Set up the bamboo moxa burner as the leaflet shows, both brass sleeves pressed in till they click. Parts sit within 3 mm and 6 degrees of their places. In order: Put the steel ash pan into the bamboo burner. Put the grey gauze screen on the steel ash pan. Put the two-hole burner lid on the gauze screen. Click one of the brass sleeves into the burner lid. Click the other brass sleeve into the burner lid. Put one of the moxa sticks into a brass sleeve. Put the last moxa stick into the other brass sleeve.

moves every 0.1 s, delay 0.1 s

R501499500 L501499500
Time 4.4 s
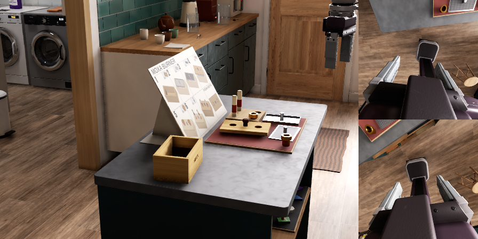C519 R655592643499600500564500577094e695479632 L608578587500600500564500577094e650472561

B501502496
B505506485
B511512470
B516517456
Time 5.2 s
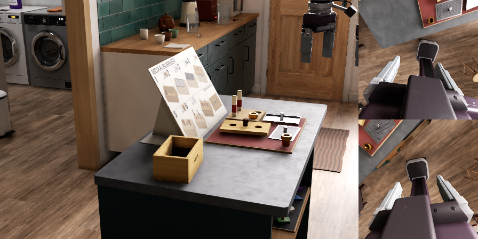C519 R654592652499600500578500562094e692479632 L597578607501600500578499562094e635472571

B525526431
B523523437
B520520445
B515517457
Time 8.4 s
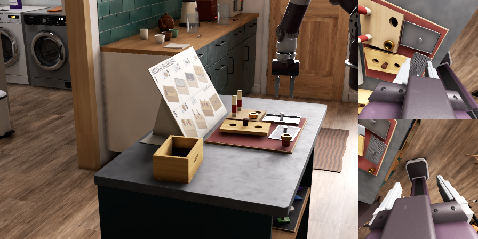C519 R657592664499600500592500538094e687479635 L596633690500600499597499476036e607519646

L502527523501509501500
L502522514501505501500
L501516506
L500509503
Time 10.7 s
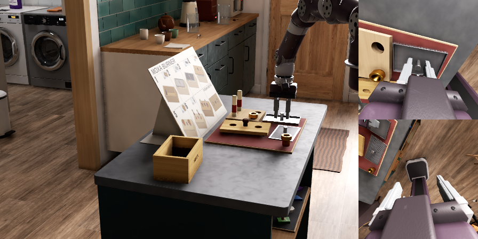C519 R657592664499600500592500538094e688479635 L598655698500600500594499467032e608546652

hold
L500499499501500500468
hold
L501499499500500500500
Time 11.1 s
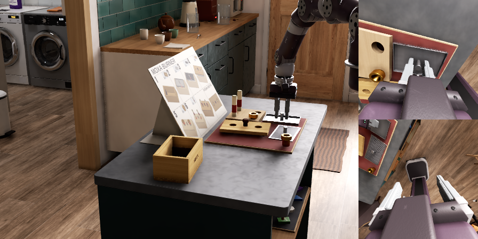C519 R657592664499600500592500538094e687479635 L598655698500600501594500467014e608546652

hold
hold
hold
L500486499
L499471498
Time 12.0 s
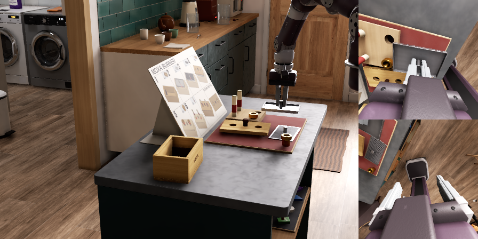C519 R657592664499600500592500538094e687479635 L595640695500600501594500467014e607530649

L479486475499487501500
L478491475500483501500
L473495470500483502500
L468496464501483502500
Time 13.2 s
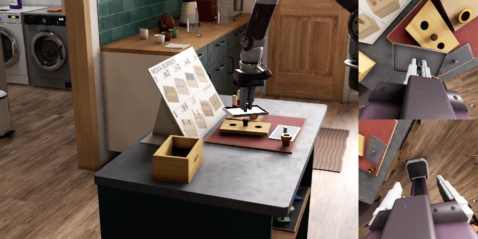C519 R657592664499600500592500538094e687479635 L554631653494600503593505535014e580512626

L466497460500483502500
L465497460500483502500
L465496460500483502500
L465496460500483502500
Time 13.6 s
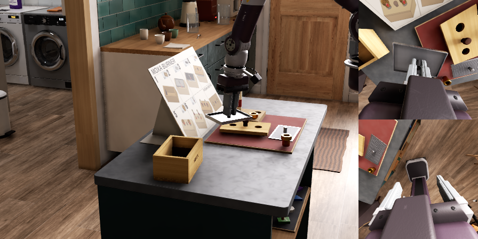C519 R657592664499600500592500538094e687479635 L538631636491600502581506558014e571512615

L465497460501483503500
L465497460501483503500
L465496460500483502500
L465496460500483502500
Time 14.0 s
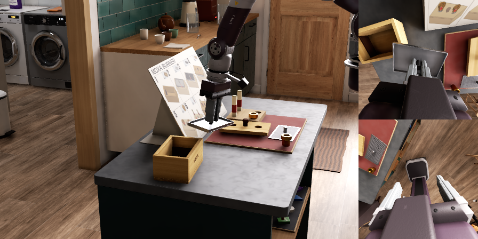C519 R657592664499600500592500538094e688479635 L522630619489599501563507577014e563513603

L465497460500483502500
L466496462500483502500
L472498467500484502500
L479500475501487503500
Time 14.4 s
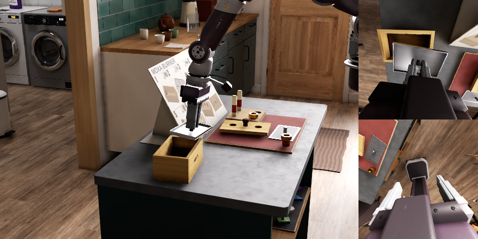C519 R657592664499600500592500538094e688479635 L506629603487599498541507591014e556517593

L486505483500493502500
L491509489
L496508495
L499503498
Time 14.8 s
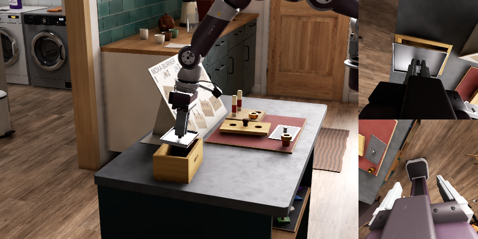C519 R657592664499600500592500538094e688479635 L499632595486599497530507595014e553522588

hold
hold
hold
hold
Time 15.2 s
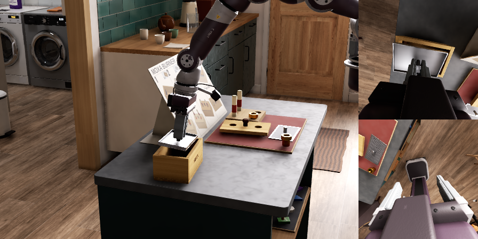C519 R657592664500600500592500538094e688479635 L498633595486599497530507595014e552523588

L502499500
hold
L502498500
hold
L502498500
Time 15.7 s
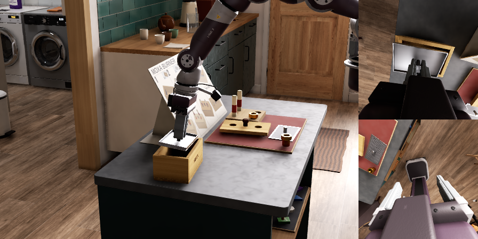C519 R657592664500600500592500538094e687479635 L498633595486599497530507595014e552523588

hold
L501499501
L499500504500499501500
L499503505
L500507503
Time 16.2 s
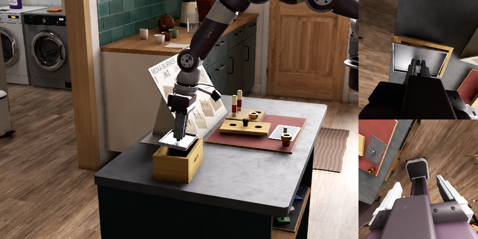C519 R657592664500600500592500538094e688479635 L498634596485599497529507595014e552524589

L501507500
L503503499
L504503499
L503506499500500499500
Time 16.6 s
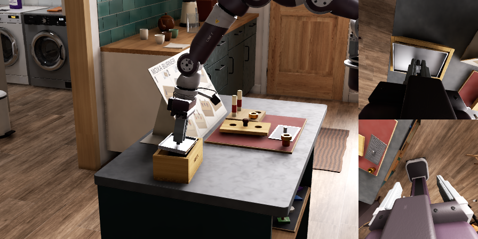C519 R657592664500600500592500538094e687479635 L498637597485599497529508595014e552526589

L502513500499500496500
L500521500498499493500
L500520501498499492500
L501511502499500495500
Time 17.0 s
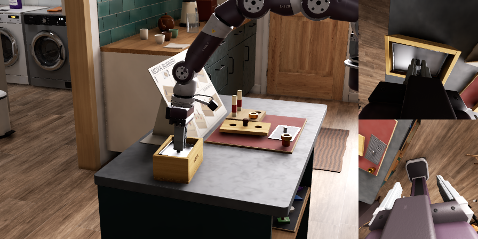C519 R657592664499600500592500538094e688479635 L498644597493600494529507595014e550534590

L502505503499500498500
L502506501
L501511500502500500500
L501517499505500499500
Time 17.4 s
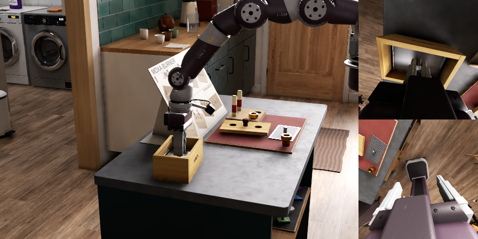C519 R657592664499600500592500538094e688479635 L498649597497600493529507595014e549541591

L501516499505500499500
L501511499504500499500
L501504499
hold
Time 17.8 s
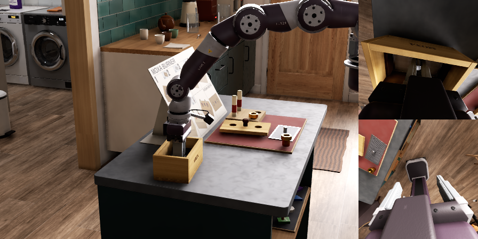C519 R657592664500600500592500538094e688479635 L498655597499600500529500596014e548548589

L502499499
hold
hold
L501499499500500500514
hold
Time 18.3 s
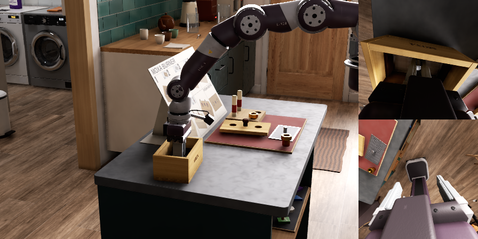C519 R657592664500600500592500538094e688479635 L498655597499600500529500596014e548548589

hold
hold
L501492500
L502479500
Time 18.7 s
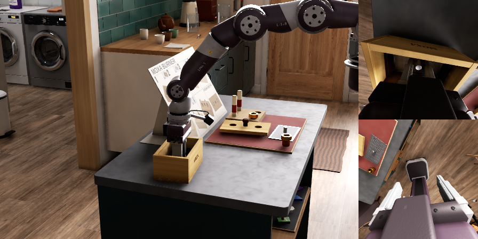C519 R657592664500600500592500538094e688479635 L498655597499600500529500596028e548548588

L504466501
L506456503
L516459510500501500500
L530473520
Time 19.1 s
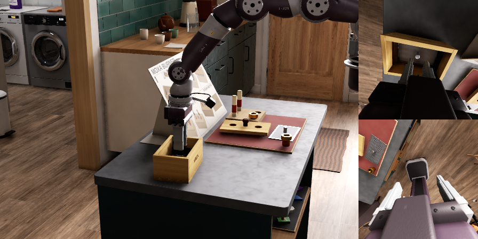C519 R657592664500600500592500538094e687479635 L500640598498600500529500596028e549535589

L539488527500502499503
Re500501500 L543498531e511479522
L544503531500502499500
L544504531500502499500
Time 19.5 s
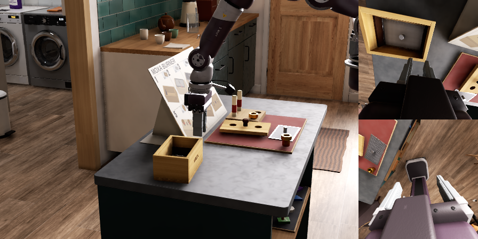C519 R657592664500600500592500538094e688479635 L516636610498600500532501595031e555521596

L544504531501502499500
L544504531501502499500
L544504531500502499500
L544504531500502499500
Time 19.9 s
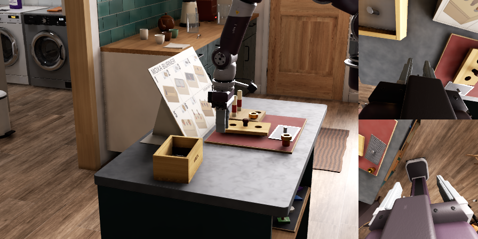C519 R657592664500600500592500538094e688479635 L535638623499600500535501594031e562517607

L544504531501502499503
L544504531501502499500
L543504530
L544503531500502499500
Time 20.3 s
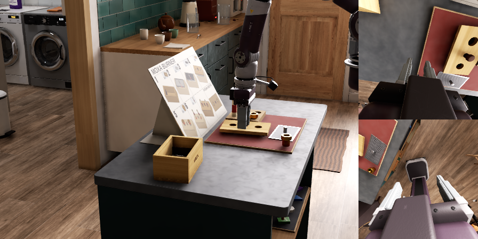C519 R657592664500600500592500538094e688479635 L554640636499600500537500593034e571516619

L544503531
L544504531501502500500
L544504531501502500500
L544504531501502499500
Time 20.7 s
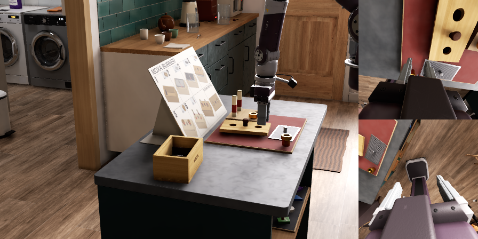C519 R657592664500600500592500538094e688479635 L573642649499600500540501592034e584517631

L543505530501502499503
L542506529501502499500
L535509524500502499500
L522512515
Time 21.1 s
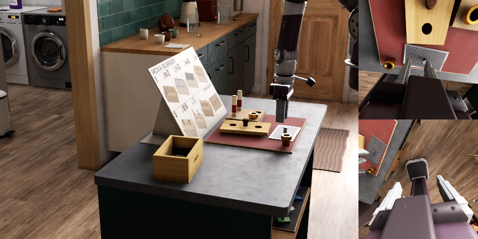C519 R657592664500600500592500538094e688479635 L591644661499600500542500591037e598519640

L510511507
L504507502
hold
L501500499501500500500
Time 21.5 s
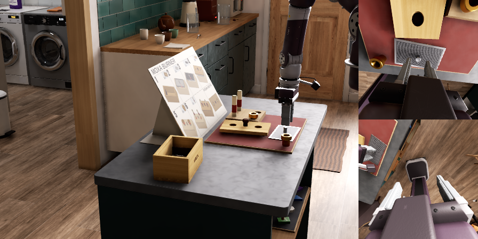C519 R657592664499600500592500538094e688479635 L595649664500600499543501590037e602524644

hold
hold
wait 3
L500500499
hold
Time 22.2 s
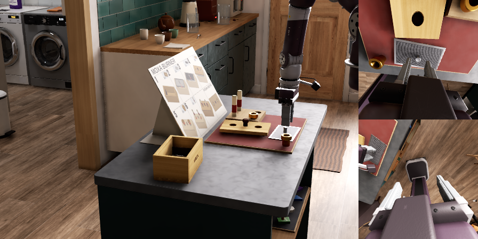C519 R657592664499600500592500538094e688479635 L595649664500600500543500590037e602524644

L500499499
hold
hold
L499508499500500500497
L498516500500500500496
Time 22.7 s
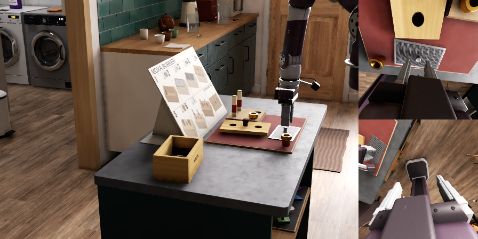C519 R657592664499600500592500538094e688479635 L594649664500600500543500590037e602524644

L499516500
L499511500
L500506500
hold
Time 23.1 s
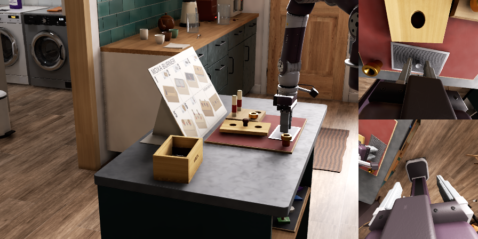C519 R657592664499600500592500538094e688479635 L594655664500600500543500590033e601531645

hold
hold
L500500499500500500467
hold
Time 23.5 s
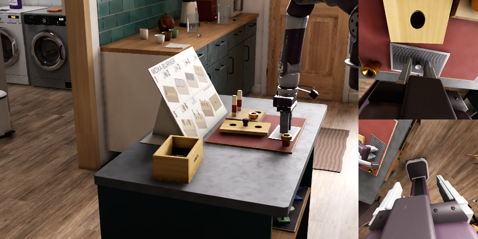C519 R657592664499600500592500538094e688479635 L594656664500600500543500590033e601531645

L500499500
hold
hold
hold
L501486499
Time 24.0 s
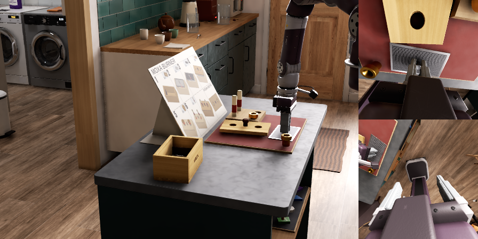C519 R657592664499600500592500538094e688479635 L593656664500600500543500590013e601531645

L499474498
L492467491
L482465484
L471474477499499501500
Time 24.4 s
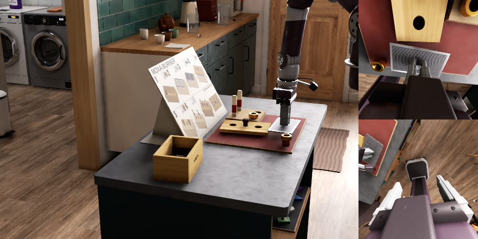C519 R657592664499600500592500538094e688479635 L592647663500600501543500590013e600523642

L463485472499497502500
L460492469499497503500
L460494469499498503500
L461494469499498502500
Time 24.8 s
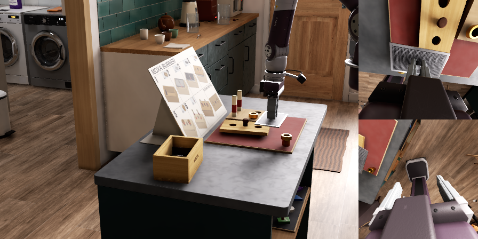C519 R657592664499600500592500538094e688479635 L577639653498600500540501591013e590515633

L460494469499498502500
L460494469499498503500
L460494469499498503500
L460494468499498503500
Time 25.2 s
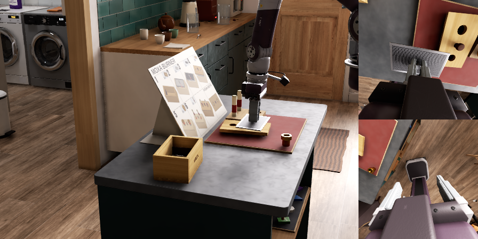C519 R657592664499600500592500538094e688479635 L559637640495600500538502592013e578513623

L460494468
L460494469499498502500
L460494469499498503500
L460493469500498503500
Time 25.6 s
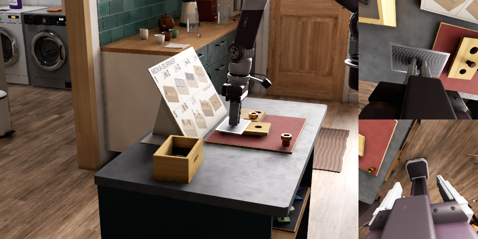C519 R657592664499600500592500538094e688479635 L541635627493600499536503593013e568513612

L460493469500498502500
L460494469499498503500
L460494468499498503500
L460493468499498503500
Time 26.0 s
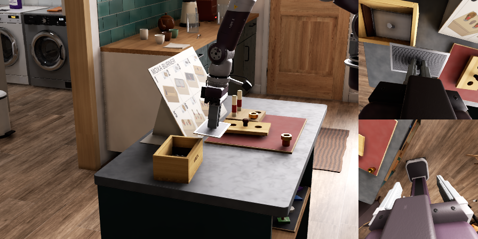C519 R657592664499600500592500538094e688479635 L523633614490600499533504594013e561514602

L461494469499498502500
L462496470499498502500
L465498473500498503500
L476503481
